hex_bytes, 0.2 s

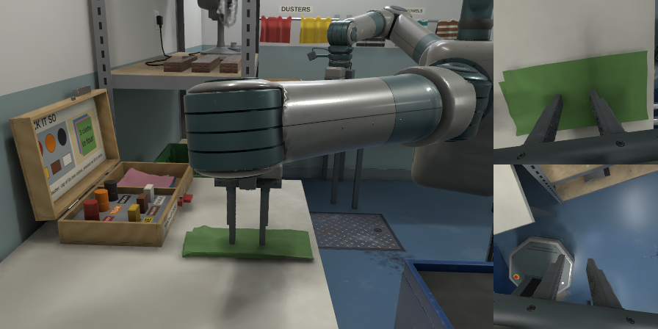R 276 268 1272, 0 100 0, 46 0 89, 40. L 7 408 775, 0 100 0, 100 0 -4, 49. Base. Camera 426, 0 31 95, 100 -1 0

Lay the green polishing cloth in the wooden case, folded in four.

800800800800800800AF38038018248008008009D5800800800
